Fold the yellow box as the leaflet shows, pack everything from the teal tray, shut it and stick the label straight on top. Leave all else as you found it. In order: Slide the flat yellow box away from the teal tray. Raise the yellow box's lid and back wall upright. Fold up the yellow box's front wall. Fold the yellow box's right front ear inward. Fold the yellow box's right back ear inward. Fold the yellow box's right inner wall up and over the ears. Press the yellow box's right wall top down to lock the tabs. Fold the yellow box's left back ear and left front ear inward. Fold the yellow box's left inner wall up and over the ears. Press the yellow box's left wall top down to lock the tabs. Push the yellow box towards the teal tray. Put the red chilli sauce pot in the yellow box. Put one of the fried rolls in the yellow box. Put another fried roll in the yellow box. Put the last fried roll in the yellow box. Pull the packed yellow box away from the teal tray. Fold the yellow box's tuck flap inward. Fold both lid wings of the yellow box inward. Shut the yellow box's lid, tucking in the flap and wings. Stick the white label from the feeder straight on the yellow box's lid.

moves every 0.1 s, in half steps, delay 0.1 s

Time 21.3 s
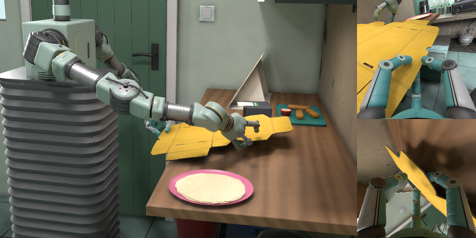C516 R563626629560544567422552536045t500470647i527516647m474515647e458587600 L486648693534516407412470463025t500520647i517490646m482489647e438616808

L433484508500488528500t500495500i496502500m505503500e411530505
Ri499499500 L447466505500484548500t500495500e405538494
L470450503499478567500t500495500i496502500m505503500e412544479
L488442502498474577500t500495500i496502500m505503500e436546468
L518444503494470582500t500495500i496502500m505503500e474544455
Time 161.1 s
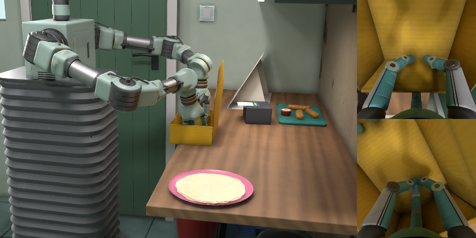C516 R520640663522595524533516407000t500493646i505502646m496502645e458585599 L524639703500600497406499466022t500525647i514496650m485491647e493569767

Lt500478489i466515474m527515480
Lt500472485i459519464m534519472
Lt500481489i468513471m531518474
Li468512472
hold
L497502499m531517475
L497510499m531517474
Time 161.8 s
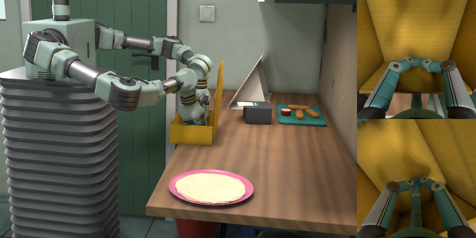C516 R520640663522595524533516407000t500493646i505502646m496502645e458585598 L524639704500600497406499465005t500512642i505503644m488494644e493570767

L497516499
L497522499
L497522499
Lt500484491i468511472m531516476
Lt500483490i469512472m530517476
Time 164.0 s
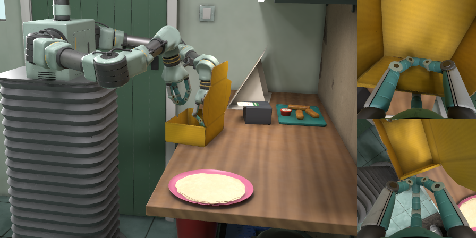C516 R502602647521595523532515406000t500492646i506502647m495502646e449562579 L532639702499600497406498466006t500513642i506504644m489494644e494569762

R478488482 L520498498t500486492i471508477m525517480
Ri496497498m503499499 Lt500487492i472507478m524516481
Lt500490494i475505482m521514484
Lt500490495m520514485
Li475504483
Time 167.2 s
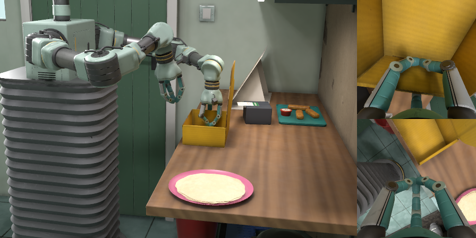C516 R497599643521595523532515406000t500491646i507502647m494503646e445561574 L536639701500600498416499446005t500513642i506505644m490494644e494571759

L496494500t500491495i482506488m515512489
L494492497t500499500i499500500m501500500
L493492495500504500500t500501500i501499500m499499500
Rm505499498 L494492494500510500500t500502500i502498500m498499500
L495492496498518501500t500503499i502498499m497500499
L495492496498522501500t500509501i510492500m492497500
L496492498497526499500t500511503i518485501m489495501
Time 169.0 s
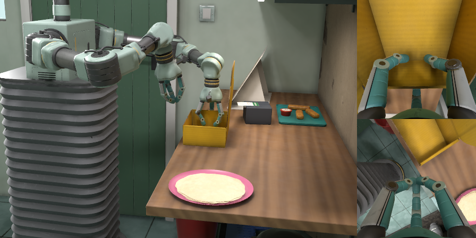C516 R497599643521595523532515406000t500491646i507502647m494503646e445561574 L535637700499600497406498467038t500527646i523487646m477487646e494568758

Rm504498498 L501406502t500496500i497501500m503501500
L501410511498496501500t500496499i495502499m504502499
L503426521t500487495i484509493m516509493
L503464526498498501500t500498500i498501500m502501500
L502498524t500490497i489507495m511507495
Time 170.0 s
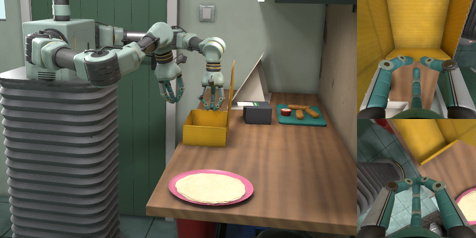C516 R497599643521595523532515406000t500491646i507502647m494503646e445561574 L537622703499600494406497465022t500518645i515492645m481489646e494559763

Lt500507503i507496503
Lt500508504i508495503
Lt500509504i509494504
Lt500510505i510494504
Lt500511505i510493504
hold
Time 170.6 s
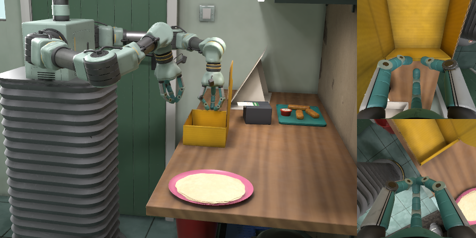C516 R497599643521595523532515406000t500491646i507502647m494503646e445561575 L537622703499600494406497465024t500519644i517491645m480489647e494559763

Lt500512505i510493504
L495518503t500503503i503498503m504502500
R498502504504506500500 L495500503t500499502i499500502
R496508509512512500500 L495480503t500497501i498501501m505503500
R495516515521520500500 L493450504500498500500t500496501i497502501m505503500
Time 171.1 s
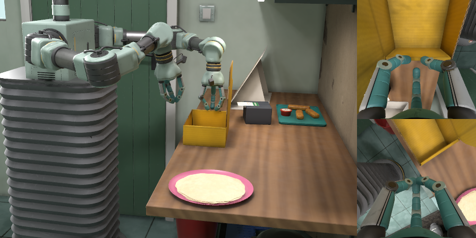C516 R497599643521595523531516406000t500491646i507502647m494503646e445561574 L537621703499600494406497465024t500518646i519489647m483490647e494559763

R492522518527526499500 L487424501495492503500t500495500i495503500m504503500e497468511
R488528523531532498500 L467424498482474505500t500495500i495503500m505503500e492490539
R486532524535536496500 L445450497469456511500t500494500i495503500m505503500
R487536526537538497500 L429480497460440514500t500495500i495503500m505503500
R489538529539540496500 L425500497454432517500t500494500i495503500m505503500
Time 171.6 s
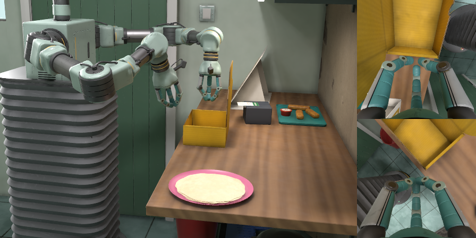C516 R496605647528589536513533407000t500491646i507502647m494503646e441571572 L532611702498599485412491453010t500511647i513492647m490494647e493556768

R490540531540540498500 L423508498451430519500t500494500i495503500m505503500
R490544531542540497500 L420510497451430519500i495503500m505503500
R490550531543538494500 L417512496451430519500i494503499
R491558533542536492500 L416512495450430517500t500496498i496503498m505503497
R494564533538532490500 L418518494450430517500t500494497i495503497m507504496
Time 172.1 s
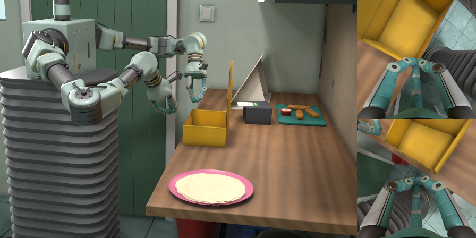C516 R495613653541577549491557419000t500491646i507502647m494503646e432588571 L517613701501589454443463427000t500507648i508495648m493496649e485572787

R499570535534526487500e438612529 L422524492449430515500i495503497m506504496
R504574535529520486500 L429542488448432514500t500494497i494504497m507505496
R507574533523514484500 L438562480448436509500
R510570526517510486500 L454584476451446503500
R515564522514506488500 L472596472456456495500
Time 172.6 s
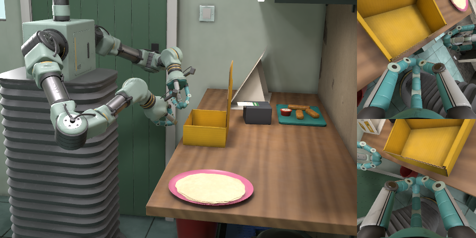C516 R496626660554562557485574434000t500491646i507502647m494503646e420609575 L505620698521570432482434427000t500506648i507496647m494496648e469592801

R523548512 L497588474468470493500t500495497m507504496
R527532503506502494500 L518568478480480493500
R524514498 L523540487
L517520493
Lm506504496
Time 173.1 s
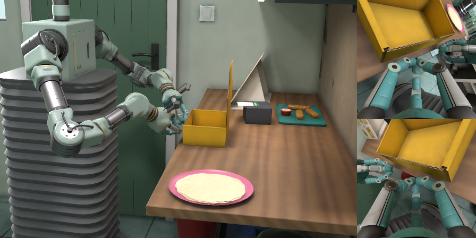C516 R501634662558556559487578439000t500491646i507502647m494503646e416617580 L506634693535556425491422437000t500506647i507496647m494496648e456610801

hold
Lt500495497i495503496
Li495503497m506503497
hold
R498498501 Lt500496498
L499496498
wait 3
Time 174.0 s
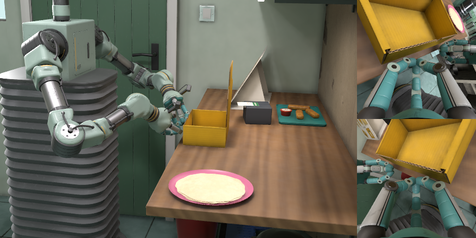C516 R501634662558556559487578439000t500491646i507502647m494503646e416617580 L506634693536556425491422437000t500507647i507496647m494496648e456611800

R512498498m505499498 L512496498
R529498495 L529496495
R553498493500504500500 L552498491500496500500
R568498491500508500500 L569498488500492500500
R585496488500514500500 L586498485500488500500
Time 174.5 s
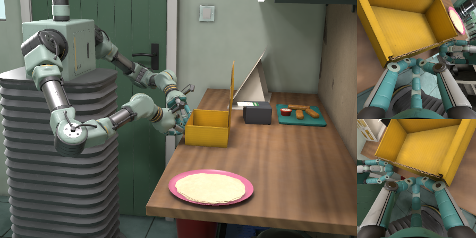C516 R506635661559556558487578439000t500491646i507502647m494503646e418616581 L511634692536556426492422437000t500507647i507496647m494496648e457610799

R597496484498518501500 L596496482500484500500m506503497
R606496483498520501500 L605496482501480502500
R609496481498522501500 L608496480501480502500t500497498
R610496483498522501500 L610496479503478501500m505502497
R610496483498522501500 L610496479502478499500
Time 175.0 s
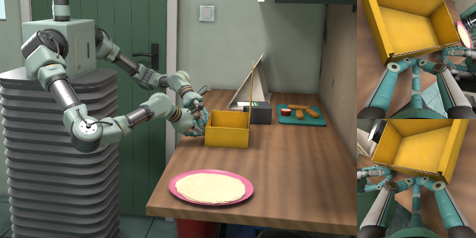C516 R525635658565557551479577440000t500491646i507502647m494503646e429615588 L531634689543557430500423437000t500507647i507496647m494496648e465611789

R610496483498522501500 L610496479502476499500
R610496483498524501500 L610498479500476500500
R610496483500526500500m504498498 L610496479502474499500
R608496484500528500500 L610496479503474501500
R608496484498528501500 L610496479503472501500
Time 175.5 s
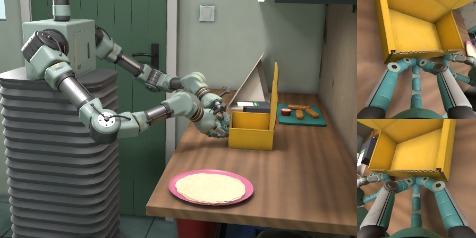C516 R548635654571558540469577444000t500491646i507502647m494503646e442612598 L553634685553558438510423437000t500507647i507496647m494496647e474609775

R608496484498528501500 L610496479501472502500
R610496483498528501500 L609496477500472500500
R608496484498528501500 L607496478500472500500
R599496485498526501500 L599496480502474499500
R584496489498522501500 L583496485502478499500
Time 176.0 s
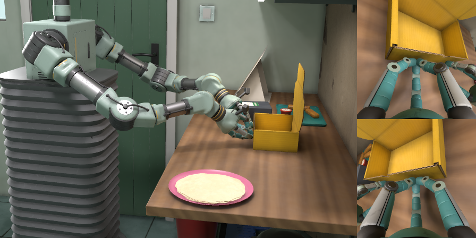C516 R570635651576559527459576450000t500491646i507502647m494503646e455605613 L575634681563558449522424439000t500507647i507496647m494496647e482605758

R555496492499516498500t500515492i483490488m517491489e547444566 L554496490502484499500t500491495i489506493m511506493
R523494496499508498500t500525485i471483475m528485477 L523494496t500480488i476514482m524514481
R485484497498498501500t500530479i465480466m533482468 L487484505500502500500t500471479i466519468m534520467
R451472498499488505500t500528481i466481468m532482470 L453474515499512498500i467519468m534520467
R415458496499482510500t500514490i479489482m519489483 L419460528499524498500t500485488i479513481m522513480
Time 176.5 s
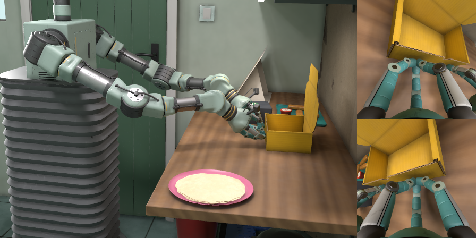C516 R578634649578559521455576453000t500494646i506502646m496503645e463596623 L583634680566559454526424441000t500505646i505496646m495496646e485600746

R388450493500480512500t500485500i508505498m490505499 L392452536498532497500t500512498i505498496m495498496
R372446481504488516500t500470501i530518501m472515502 L376444541495536496500t500529501i525486501m474486501
R362448468508502518500t500465502i532520502m470517503 L364444541493538495500i527484502m472484502
R363450454515518522500t500473501m472516502 L361446538490540494500t500524502i523486503m476486503
R364454444517530522500t500487500m485509500 L360446536489540493500
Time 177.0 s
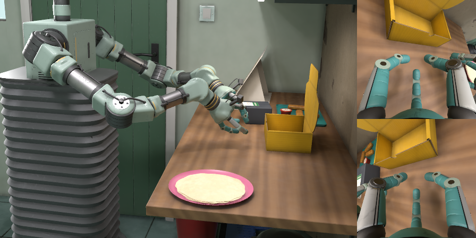C516 R557625646571565527452573451052t500464647i530517647m472516647e453599602 L563625686558556440511422439044t500530646i526485647m474485647e480603769

R368456437520538523500i504503499e440480403 L360448534487540494500t500505500m496498500
R371456435521542525500e442470406 L360448534485540495500i501499500
R370456434521544525500t500501500m500501500 L361448531483538498500t500499500
R370456434521544525500m501500500 L359448527482536505500m501500500
R370456434521542525500e439458422 L360448520479530519500t500499500
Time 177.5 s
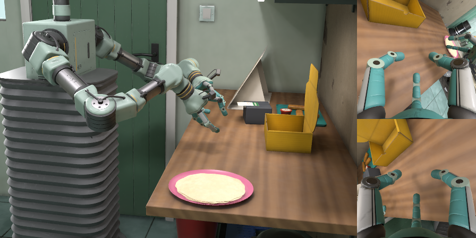C516 R532617634567572519432569475071t500456647i538522646m462522647e441596583 L536615693542548423494417445059t500538646i532481646m467481647e470603790

R370454434520542523500m500499500e438448423 L359448511475526537500
R372456433521544525500e435446427 L365450501472518555500e467504535
R372458433521546525500 L372454493471512570500
R373460430521548525500 L385460488471506579500
R373460430519550526500 L396464483471502583500
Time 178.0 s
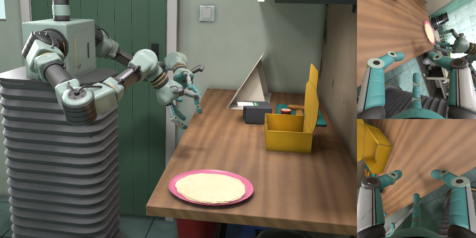C516 R508610621559580511419559506070t500457647i538522646m463521647e429588568 L510606694519542411513409460058t500537646i532481646m468481647e462602801

R372462428518552527500 L406468480474498584500
R373464427519554529500 L414472478475496586500
R374466425517556530500 L415474477478496586500
R376468424517558530500 L420474477478496586500
R375472422515560531500 L420474477479496584500
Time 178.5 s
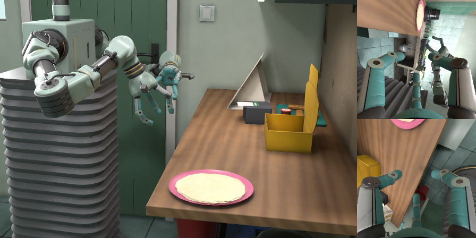C516 R483604607547588502419542540070t500457647i538522646m463521647e414579558 L492600690499531405561425475058t500537646i532481646m468481647e458607801

R376474421516562532500 L424476479479496581500
R376476419514562533500 L435478482482496570500
R377476418514564533500 L445484485484496557500
R377476418513564534500 L466488489490498535500
R380476419513564534500
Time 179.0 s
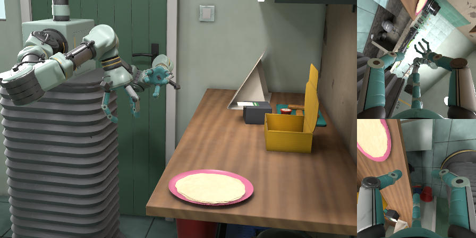C516 R459599591527596496436521574070t500457647i538522646m463521647e396569551 L479596686491516402590460485058t500537646i532481646m468481647e452615799

R380478419514564533500 L493496500497500506500
R385478420514562533500
R399480431511554528500
R418482445508544523500
R446488466504528516500
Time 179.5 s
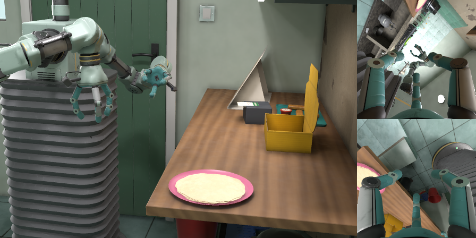C516 R437596576505600499468503595070t500457647i538522646m463521647e374557550 L477596685490514402592465485058t500537646i532481646m468481647e451617798

R469494483
hold
hold
hold
hold
hold
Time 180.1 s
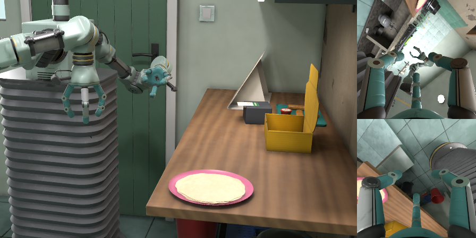C516 R432595573500600500477500597070t500457647i538522646m463521647e368552550 L478596685490514402592465485058t500537646i532481646m468481647e451617798

hold
L498498504
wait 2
R498502501 L498502504
R498514501e502518499 L498516504e500518500
R498534501e500534500 L498534504e499538498
R498552504e500552500 L499552503e499554498
R498558504e500560500 L498558501e501560497
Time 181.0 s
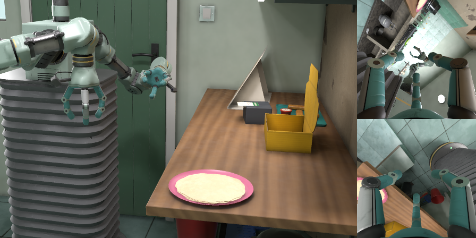C516 R432597572500600500477500597070t500457647i538522646m463521647e367553551 L477598685490514402592464485058t500537646i532481646m468481647e450619798

R497552502e502562499 L498552501e503558498
R498536501e504550500 L498536501e506544499
Re504532500 Le506526499
hold
hold
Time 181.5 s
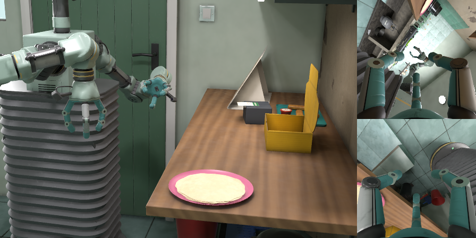C516 R432607573500600500477500597070t500457647i538522646m463521647e367563551 L477607685490514401592465486058t500537646i532481646m468481647e451629798

hold
hold
hold
B502501505
B506502513
L499500503 B511503523
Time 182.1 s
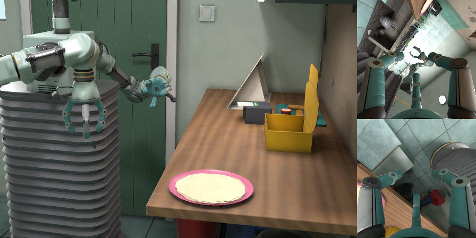C516 R433607573500600500477500597070t500457647i538522646m463521647e368563551 L477607685490514401592464486058t500537646i532481646m468481647e451629798

B516504532
R502498504 B520506542
B524507550
B528509558
B531510565
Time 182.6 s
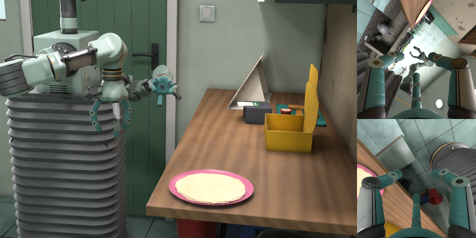C516 R455607580500600500465500594070t500457647i538522646m463521647e394564551 L487608697502514401593465497058t500537646i532481646m468481647e446629806

B534511572
B536512577
B538513582
B540514585
B541515588
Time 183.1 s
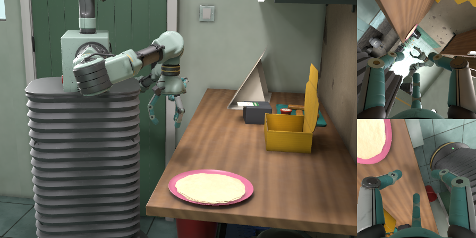C516 R499607604500600500443500582070t500457647i538522646m463521647e447564561 L500608726526514405591465520058t500537646i532481646m468481647e434629822

B542515590
B542515591
B543514590
B542515588
B540514586
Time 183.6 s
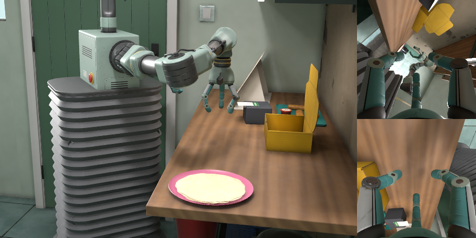C516 R543607649500600500421500561070t500457647i538522646m463521647e506564591 L507608765554514417581465547058t500537646i532481646m468481647e415629836

B538514583
L494496500 B537512578
B534511572
B531510566
B528509559
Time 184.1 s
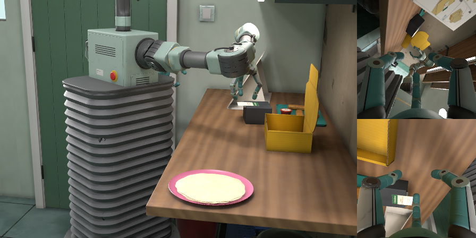C516 R569607698500600500407500537070t500457647i538522646m463521647e550563632 L503608800575514435565465567058t500537646i532481646m468481647e395629843

B525508551
B520506543
B516505534
B511503524
B507502515
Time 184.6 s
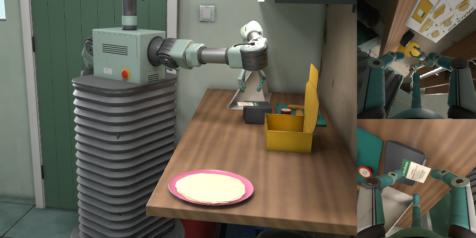C516 R578607732500600499402500521070t500457647i538522646m463521647e570563663 L495608820585514449553465577058t500537646i532481646m468481647e382629844

hold
hold
hold
hold
hold
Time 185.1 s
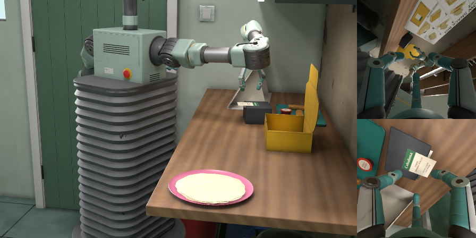C516 R579607736500600500402500518070t500457647i538522646m463521647e573563668 L494607823586514451551464579058t500537646i532481646m468481647e380629844

hold
hold
hold
E496500
E478498
E448495
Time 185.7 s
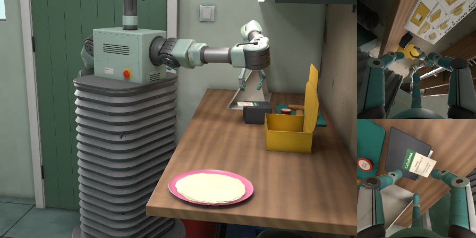C516 R579607736500600500402500518070t500457647i538522646m463521647e573563668 L494608823586514451551465579058t500537646i532481646m468481647e380629844

E412492
E381489
E360487
E354486
E364487
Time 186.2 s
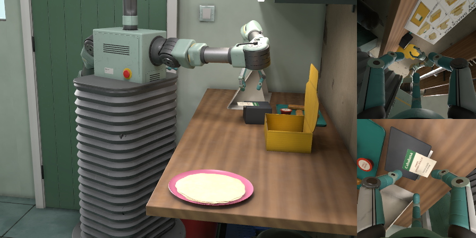C516 R579607736500600500402500518070t500457647i538522646m463521647e573563668 L494608823586514451551465579058t500537646i532481646m468481647e380629844

E389489
E425493
hold
hold
hold
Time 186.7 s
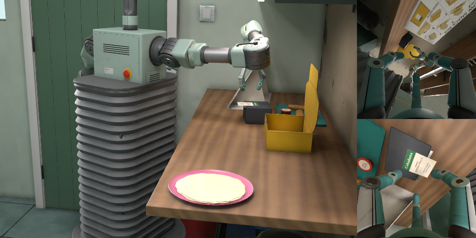C516 R579607736500600500402500518070t500457647i538522646m463521647e573563668 L494608823586514451551465579058t500537646i532481646m468481647e380629844

hold
hold
hold
R522500509
R552500520
R591504534
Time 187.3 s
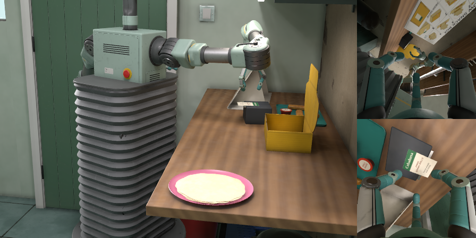C516 R580607737500600500402500518070t500457647i538522646m463521647e573564669 L494608823586514451551464579058t500537646i532481646m468481647e380629844

R615508544
R633512550e542548587 Le504500501
R640516552e540524590
R641524550e535504587
R638530546e530500583
